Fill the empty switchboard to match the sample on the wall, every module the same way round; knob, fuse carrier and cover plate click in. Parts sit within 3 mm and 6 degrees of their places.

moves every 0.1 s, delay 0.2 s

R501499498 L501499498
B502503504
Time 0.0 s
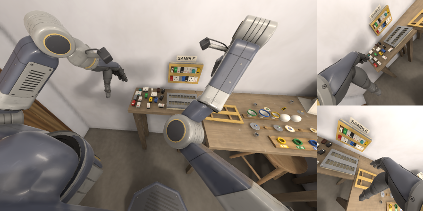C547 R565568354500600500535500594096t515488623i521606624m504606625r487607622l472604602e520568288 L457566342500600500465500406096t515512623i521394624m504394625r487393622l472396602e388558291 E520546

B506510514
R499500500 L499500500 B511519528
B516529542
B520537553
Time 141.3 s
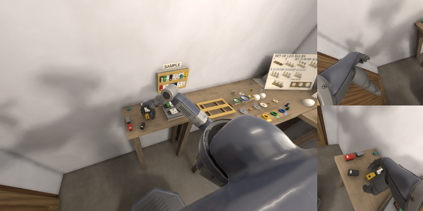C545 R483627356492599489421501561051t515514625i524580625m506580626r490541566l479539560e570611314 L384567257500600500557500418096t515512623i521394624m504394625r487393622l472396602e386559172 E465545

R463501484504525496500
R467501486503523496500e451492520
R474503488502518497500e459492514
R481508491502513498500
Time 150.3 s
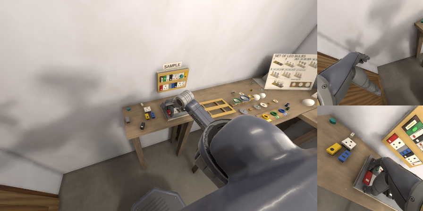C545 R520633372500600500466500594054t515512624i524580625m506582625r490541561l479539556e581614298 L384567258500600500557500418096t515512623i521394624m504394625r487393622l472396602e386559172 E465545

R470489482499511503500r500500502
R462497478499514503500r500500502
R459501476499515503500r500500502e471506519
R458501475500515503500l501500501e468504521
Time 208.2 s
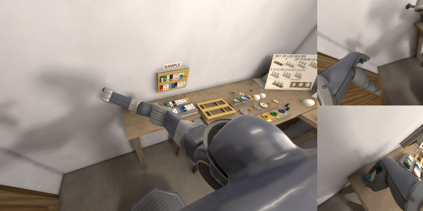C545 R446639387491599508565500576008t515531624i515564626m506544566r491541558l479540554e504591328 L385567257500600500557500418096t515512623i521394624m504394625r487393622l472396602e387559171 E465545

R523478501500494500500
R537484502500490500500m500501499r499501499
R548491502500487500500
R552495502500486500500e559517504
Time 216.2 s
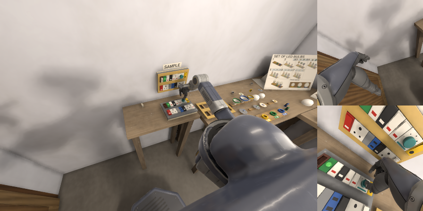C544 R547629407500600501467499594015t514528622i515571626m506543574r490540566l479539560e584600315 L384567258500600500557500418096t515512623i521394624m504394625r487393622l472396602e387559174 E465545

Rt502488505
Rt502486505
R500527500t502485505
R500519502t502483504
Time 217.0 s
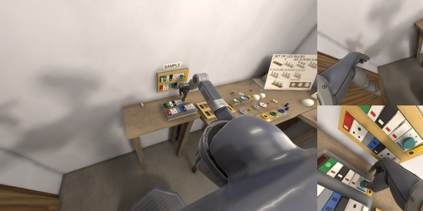C545 R547628407500600499467501594017t515525625i515571626m506543574r490540566l479539560e584599315 L384567258500600500557500418096t515512623i521394624m504394625r487393622l472396602e386559173 E465545

R507498483t501495499
R506498485t498507498
R503500490t498511498
R502506495
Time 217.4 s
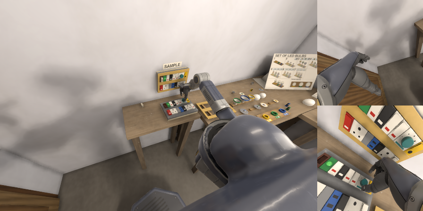C545 R548627404500600500467500595032t517511627i515571626m506543574r490540566l479539560e586599311 L384567257500600500557500418096t515512623i521394624m504394625r487393622l472396602e386559172 E465545

R501511498t499506499
R500509499
R500505499
hold
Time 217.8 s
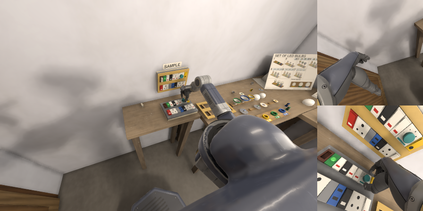C545 R549629401500600500467500594022t515521625i515571626m506543574r490540566l479539560e586602309 L384567257500600500557500418096t515512623i521394624m504394625r487393622l472396602e386559172 E465545

hold
hold
Rt500504500i500493500
hold
Rt500504500i500493500
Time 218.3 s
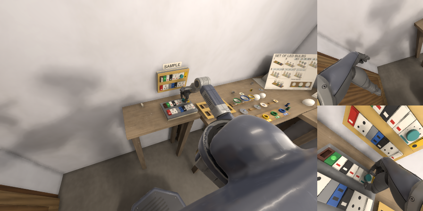C545 R548631401500600500467500594020t515523624i515571626m506543574r490540566l479539560e586602308 L384567257500600500557500418096t515512623i521394624m504394625r487393622l472396602e386559172 E465545

Rt500504500i500493500
Rt500504500i501493500
Rt500502500i500496499
Rt500507498i501492497m500500499r500500499l500501499
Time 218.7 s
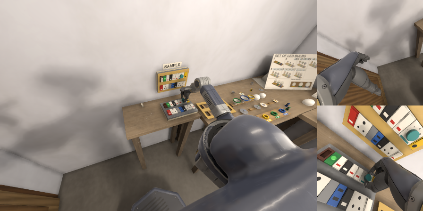C545 R548631401500600500467500594012t515526625i515564626m506543574r490540566l479539560e586602308 L384567257500600500557500418096t515512623i521394624m504394625r487393622l472396602e386559172 E465545

Rt501512496i502488495m500500497r500500497l501500497
Rt501514496i502487496
Rt501515496i502487496m500500497r500500497l501500497
Rm500500497r500500497l500500497
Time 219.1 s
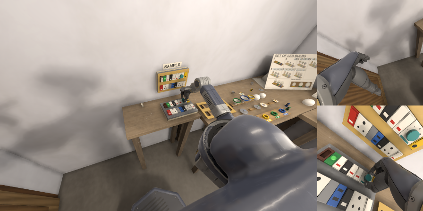C545 R548631401500600500467500594011t515527624i515562625m506544572r490540564l479539558e586602308 L384567257500600500557500418096t515512623i521394624m504394625r487393622l472396602e386559172 E465545

Ri502486496m500500497
Rm500500497r500500497l500500498
R501498499t502513497m500500497r500501497l500501498
R501496499
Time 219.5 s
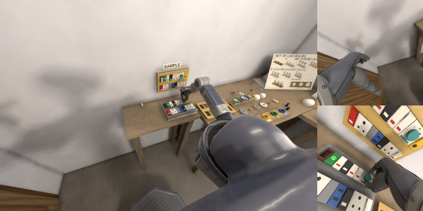C545 R548631401500600500467500594010t515528624i515562626m506544569r490540561l479539555e586602308 L384567257500600500557500418096t515512623i521394624m504394625r487393622l472396602e386559172 E465545

R500496499m500500497r500501497l500501498
R500497499
Rt501512497i502488496m500500497r500501498l500501498
Rt501508499i501492498m500501498
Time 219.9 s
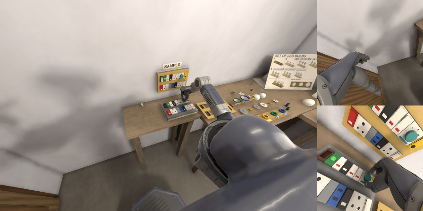C545 R548630401500600500467500594011t515527624i515562626m507544566r490541558l479540552e586602308 L384567257500600500557500418096t515512623i521394624m504394625r487393622l472396602e386559172 E465545

Rt501506499i501494498m500501499r499502500l500501500
R500501499t500503499i500497499m500500501r500501500
R500503499t500501500i500499500r500499500l500499501
R500503499t500499500i500501500l500499500
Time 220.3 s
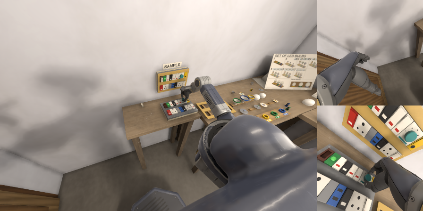C545 R549630401500600500467500594012t515527625i515563626m507545563r490542557l478541551e586602308 L384567257500600500557500418096t515512623i521394624m504394625r487393622l472396602e386559172 E465545

Rt500498500i500502500r500499500
Rt500496500i500503500
Rt500493500i500509500m500500502r500500502l501500502
R501498499t500496500m500501504
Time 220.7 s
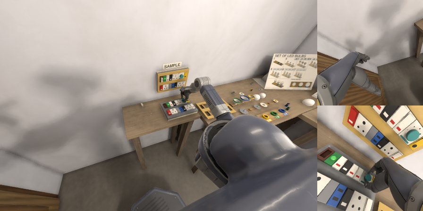C545 R548631401500600500467500594014t515525625i515565626m507544564r490541557l478540552e586602308 L384567257500600500557500418096t515512623i521394624m504394625r487393622l472396602e386559172 E465545

R501495499t500499500i500505500m500500504r500499506l501499505
R500490499m500500506r500499504l500499503
R500485499m500499505
R500486499m500499505r500500502l500500502
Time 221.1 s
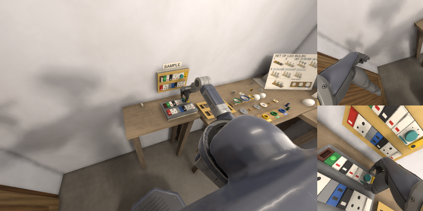C545 R549630401500600500467500595023t515521625i515572626m507544568r490540561l479540555e586602308 L384567257500600500557500418096t515512623i521394624m504394625r487393622l472396602e386559172 E465545

R500492499m499500502r500500502
Rm499500502
Rr500500502l500500502
Rm500500501
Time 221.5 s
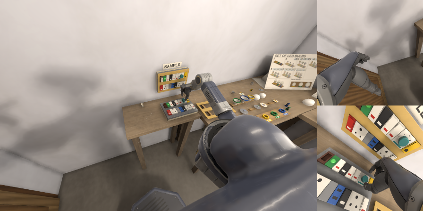C545 R548626401500600500467500595022t515521625i515572626m506543574r490540564l478539558e587600310 L384567257500600500557500418096t515512623i521394624m504394625r487393622l472396602e386559172 E465545

R493500497500504501500t500506500i500493500r500500502e500500500
R481500493500511503500l501500501e496504501
R469501490499517504500t500506500i500492500e490509503
R461501488499522505500t500502499i500496499e484511507
R457500488500525506500t501506499i501492498m500500499r500500499l500500499e480511510
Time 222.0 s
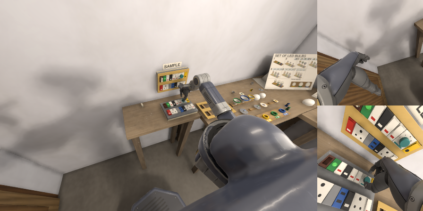C545 R544626400498600500475500597015t515525625i515568626m506543574r490540566l478539559e586601310 L384567257500600500557500418096t515512623i521394624m504394625r487393622l472396602e386559172 E465545

R456501488500525507500t500502500i500499500m500501500r499500500l500499500e476510512
R456501489500525507500l500499500e472508515
R456501490501525506500m500500501l500500501e469506518
R455501492502525506500e465504520
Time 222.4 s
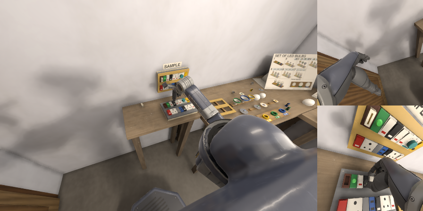C545 R526627395489599501510500599007t515530624i516561625m506543574r490540566l479539559e577606314 L384567257500600500557500418096t515512623i521394624m504394625r487393622l472396602e386559172 E465545

R454501494503525506500e460501521
R453501497503525506500e456497522
R452501500503524505500e452494522
R453501502504524505500e448491519
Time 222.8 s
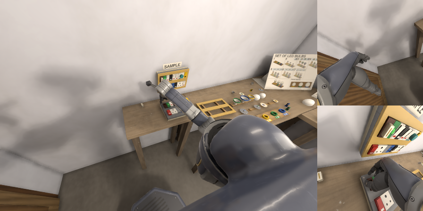C545 R508627392482598509543500590009t515529625i516563626m506544575r490540566l479539560e562608322 L384567257500600500557500418096t515512623i521394624m504394625r487393622l472396602e386559172 E465545

R453500504505523505500e446487516
R456501504505521504500
R461503504504519503500
R470506503503514502500
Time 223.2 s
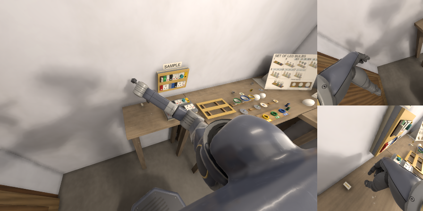C545 R484628394481595523576500565009t515529625i516563626m506544575r490540566l479539560e540604330 L384567257500600500557500418096t515512623i521394624m504394625r487393622l472396602e387559171 E465545

R482511502502509501500
R492513501501505501500
R498511500
R501507499
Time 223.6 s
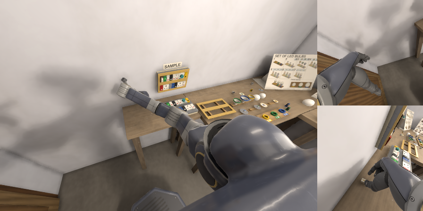C545 R471631396484594531588499547009t515529625i516563626m506544575r490540566l479539560e522599331 L385567257500600500557500418096t515512623i521394624m504394625r487393622l472396602e387559171 E465545

hold
R501500500
hold
hold
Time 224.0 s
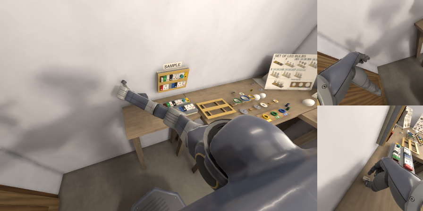C545 R469634396484594532589500545009t515529625i516563626m506544575r490540566l479539560e521600330 L384567257500600500557500418096t515512623i521394624m504394625r487393622l472396602e387559171 E465545

hold
hold
R502499500
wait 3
R503504501
R504509502500499500500
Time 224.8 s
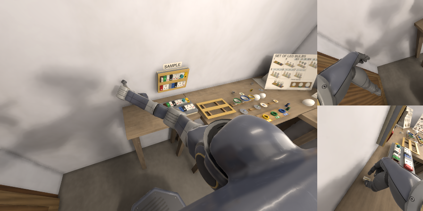C545 R470634396484594532589500546009t515529625i516563626m506544575r490540566l479539560e521600330 L384567257500600500557500418096t515512623i521394624m504394625r487393622l472396602e387559171 E465545

R504512502
R502512500
R501509499
R501505499
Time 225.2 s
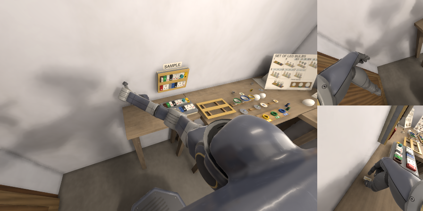C545 R471638397484594531589500546009t515529625i516563626m506544575r490540566l479539560e522602330 L384567257500600500557500418096t515512623i521394624m504394625r487393622l472396602e387559171 E465545

R501502500
hold
hold
Rt500505500i500494500
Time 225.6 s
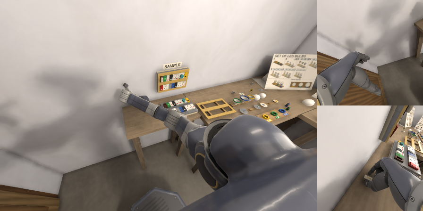C545 R471641397484594532589499546009t515529625i516563626m506544575r490540566l479539560e522603329 L384567257500600500557500418096t515512623i521394624m504394625r487393622l472396602e387559171 E465545

Rt500506500i500493500
Rt500506500i501493500
Rt500505500i501492500
R501500499t500504499i501494498m500500499l500500499
Rt501511496i502488495m500500497r500501498l500500498
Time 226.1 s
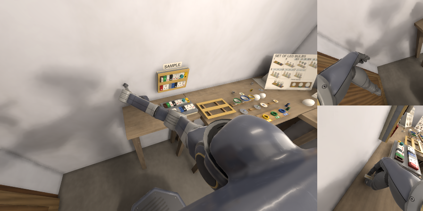C545 R471641397484594532589500546003t515533625i516559626m506544575r490540566l479539560e522603329 L384567257500600500557500418096t515512623i521394624m504394625r487393622l472396602e387559171 E465545

Rt502518493i503483492r501500497l501500497
Rt502519493i503483493m500500497
Ri503483493m500500497r500500497l501501497
Rm500500497r500500497
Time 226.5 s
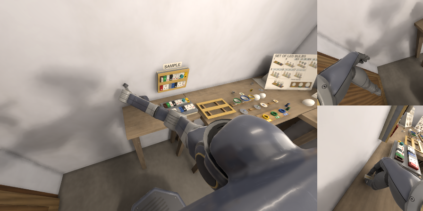C545 R471641397484594532589500546001t515534625i516556625m506544572r490540565l478539558e522603329 L384567257500600500557500418096t515512623i521394624m504394625r487393622l472396602e387559171 E465545

Ri503482493m500500497r500500497l501500498
Rm500500497r500500497l500500498
hold
R501498500m500500497r500501497l500500498
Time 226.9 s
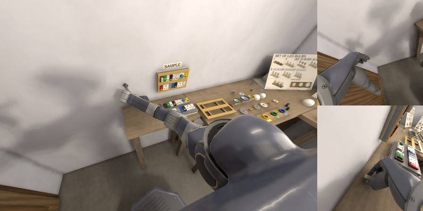C545 R471641397484594531589500546000t515535624i516556626m506544569r490540561l479540555e522603329 L384567257500600500557500418096t515512623i521394624m504394625r487393622l472396602e387559171 E465545

R501490500
R502480499m500500497r500501498l500501498e502492506
R504474499500500501500
R508473498500501501500
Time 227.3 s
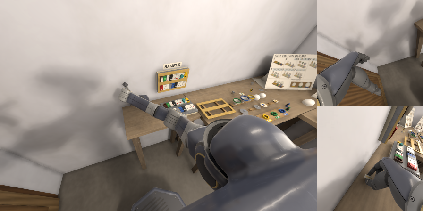C545 R471638397484594531589500546000t515535624i516556626m506544566r491541558l479540553e522602329 L384567257500600500557500418096t515512623i521394624m504394625r487393622l472396602e387559171 E465545

R521477496500502502500m500501498r499501499l500501499
R534483493501503504500
R545490491500505505500
R550494490500505506500r500502499e539515491
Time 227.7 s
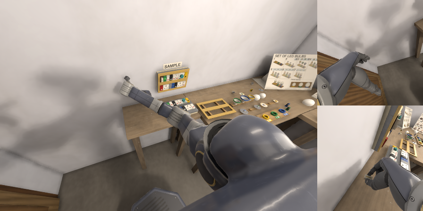C545 R477627395482593532590502545001t515535624i516556626m506545563r490541557l478541551e526600332 L385567257500600500557500418096t515512623i521394624m504394625r487393622l472396602e387559171 E465545

R552495490500505506500
R551496490500505505500
R545497491500505504500
R539499492501505504500
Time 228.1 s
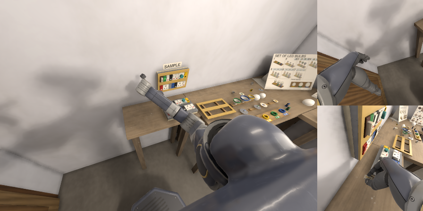C545 R498624391476591534592510538001t515535624i516556626m506545563r490543556l478542551e543608327 L384567257500600500557500418096t515512623i521394624m504394625r487393622l472396602e387559171 E465545

R529505494501503503500
R519511496500502502500
R509512498
R503510499e503502496
